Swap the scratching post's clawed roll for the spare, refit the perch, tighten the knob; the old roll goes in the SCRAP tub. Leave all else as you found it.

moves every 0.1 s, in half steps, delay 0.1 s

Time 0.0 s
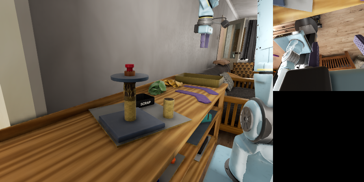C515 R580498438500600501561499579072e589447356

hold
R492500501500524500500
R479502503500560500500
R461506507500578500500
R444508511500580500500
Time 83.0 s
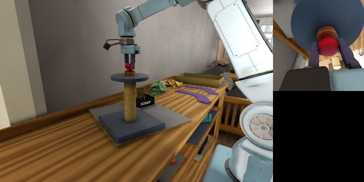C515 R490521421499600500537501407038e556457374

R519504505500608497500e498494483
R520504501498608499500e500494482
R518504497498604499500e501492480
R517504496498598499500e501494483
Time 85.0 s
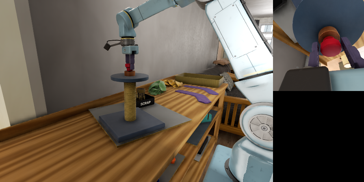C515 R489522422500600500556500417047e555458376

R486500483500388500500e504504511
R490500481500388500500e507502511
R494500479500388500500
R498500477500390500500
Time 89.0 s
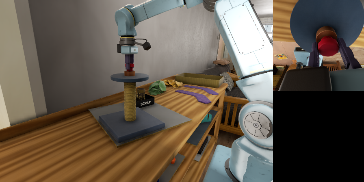C515 R489522413499600500552500585038e563457379

R487502515501608498500e480506499
R489502517501608498500e480504496
R493502518501606498500
R496502520501608498500
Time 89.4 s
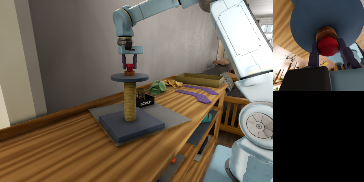C515 R487522416499600500598501521038e559458378

R502502520500608497500
R505502519500608497500
R509502518500608497500
R512502517500606497500e494500495
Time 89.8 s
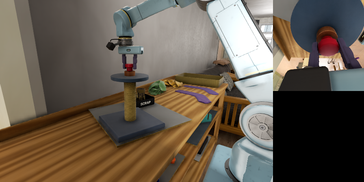C515 R488522419499600500582501443038e556458375

R514502514500606497500e497500495
R517502511500608497500e498498490
R519502508498606499500
R520502504498608499500
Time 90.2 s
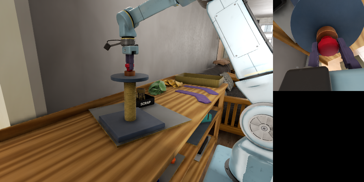C515 R491522421499600501516501401038e556457373

R520502501498608499500
R518502497498606499500
R517502496498596499500
R512502495498570499500
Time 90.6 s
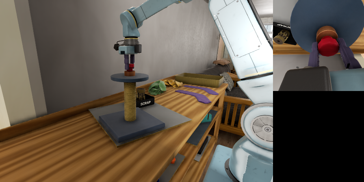C515 R494522421499600501442500419038e556455368

R508502496498544499500
R504502498498520499500
R503502500498506499500
hold
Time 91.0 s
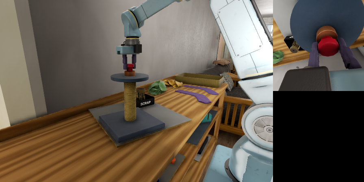C515 R495522420499600501426500433038e556455367

hold
R502502501498494499510
R500504503498486499508
R499504507498468499500
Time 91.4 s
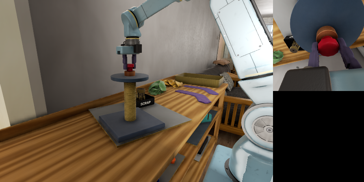C515 R495522420500600501429500429046e556455367

R495500509498446499500e503506521
R490500510499422502500
R484500510499404502500
R479500503500396500500
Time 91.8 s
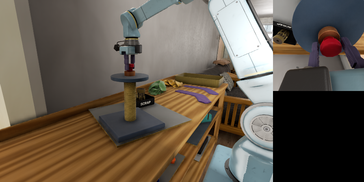C515 R494522422499600500467500406047e556456370

R479500501500392500500
R480500496500390500500
R479500493500390500500
R482500488500388500500e505508519
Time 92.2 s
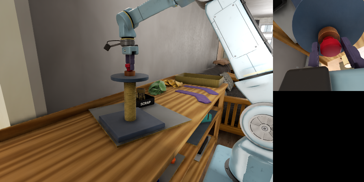C515 R489522422500600500555500416047e555458375

R486500483500388500500e509506518
R490500481500388500500e508502512
R492500478498390499500
R498500477498386499500
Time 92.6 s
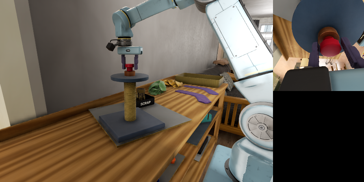C515 R486522418500600501597500476047e556459377

R502500478499388502500
R507500479499388502500
R511500480500390500500e522496508
R514500483500392500500
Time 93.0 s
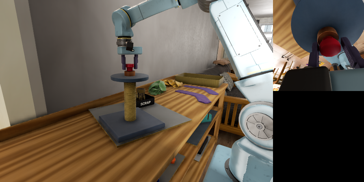C515 R487522413500600500577500564047e561458379

R517500488500394500500
R518500491500394500500
R519500495500394500500
R521500499499398502500e527502514
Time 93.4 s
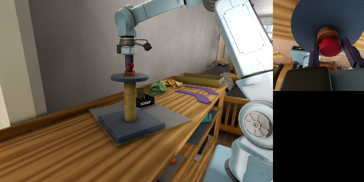C515 R491522411500600500517500599047e565457380

R522500502498398499500e528504520
R519500508500398500500e525506520
R515500510499398502500e522506521
R515500513500398500500e519510524
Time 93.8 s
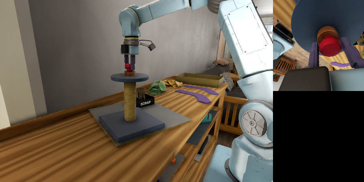C515 R495522412500600500443500582047e570458383

R511500515500400500500
R509500518500398500500
R505500519500400500500e514524540
R500500518498402499500e519544568
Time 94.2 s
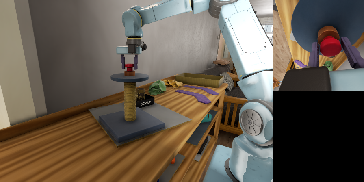C515 R498522416500600501402500520047e574460389

R496500520498400499500e519566591
R493500518499408502485e511568581
R491500511499434502500e500542544
R493500502500468500500e493514515
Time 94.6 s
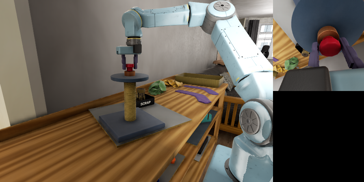C515 R496522420499600500415499448040e577474406

R500500497501510498500
R502500491501550498500
R504500485501582498500e495454447
R504502483501598498490e483428411
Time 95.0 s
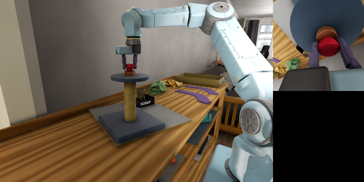C515 R497522419499600500406499467039e577473406

R500502482501604498500e477438414
R498502483501604498500
R494502485501604498500
R491502485500602497500
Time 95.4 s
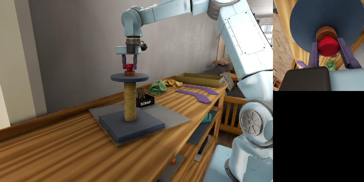C515 R496522415499600500410499543038e574462390

R489502488500600497500
R488502490498600499500e481492482
R485502493498602499500e480496486
R483502496498606499500e476496485
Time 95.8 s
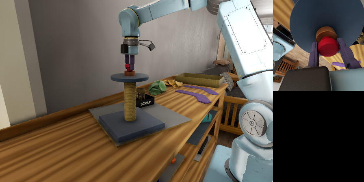C515 R494522412499600500464499593038e570459384

R483502499498606499500e475498487
R483502502498606499500e475500490
R485502506498604499500e475502492
R485502509498604499500e477504494
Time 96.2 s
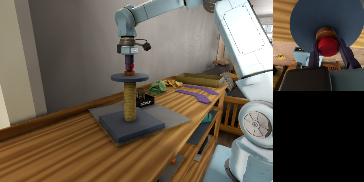C515 R489522413499600500550500587038e564458380

R487502513498606499500e477504497
R490502515500608500500e480504496
R493502518500608500500
R498502519500610500500
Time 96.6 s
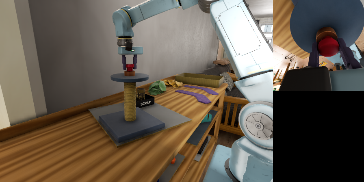C515 R487522415500600500594500533038e561458379

R500502518500610500500
R503502518500610500500
R508502519501612498500e491500495
R512502517501612498500
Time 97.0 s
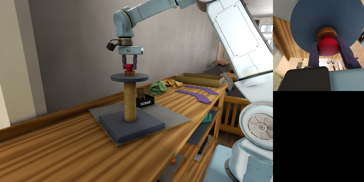C515 R488522419499600500588501452038e557458377

R514502514500610500500
R517502511500608500500
R518502507500608497500
R517502504500606497500
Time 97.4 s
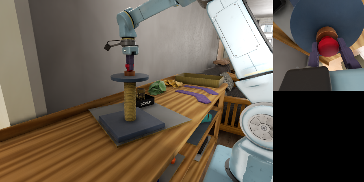C515 R491522421500600500513500401038e556457373

R517502501500598500500e503494487
R517502498500590500500e505494488
R513502497498578499500e502494488
R511502496498562499500
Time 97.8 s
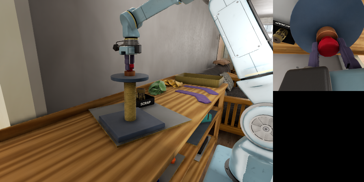C515 R494522421499600500455500411038e557456371

R508502496500550500500
R505502497500540500500
R503502500500524500500
hold
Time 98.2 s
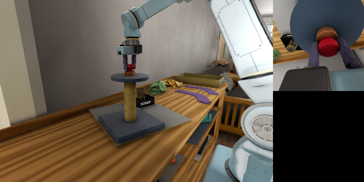C515 R495522420499600500430499428039e557455368

R502502501
hold
R502502501501508498514
hold
R500502500500504500500
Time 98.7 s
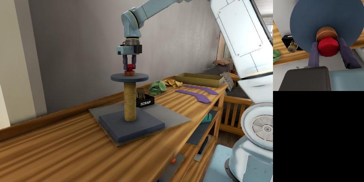C515 R495522420500600500429500429041e557455368

hold
R500498500500502500520
R503490503
R506480505
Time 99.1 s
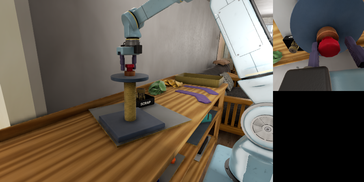C515 R495522420500600500428500431065e557455368

R505460507
R502438504
R502428501
R503428503
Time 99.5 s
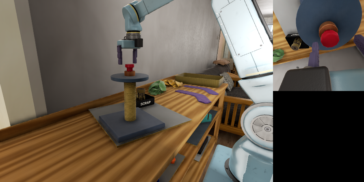C515 R496512421499600500428500431072e558454367

R502446504
R502468501
R500486500
R500496500
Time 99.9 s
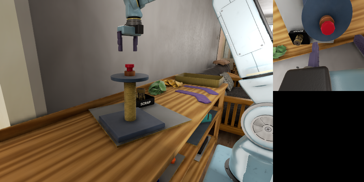C515 R497502422499600500428500431072e558454367

hold
hold
hold
hold
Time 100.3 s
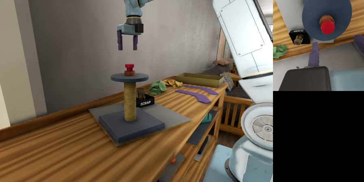C515 R497501422500600500428500431072e558454367

hold
hold
hold
hold
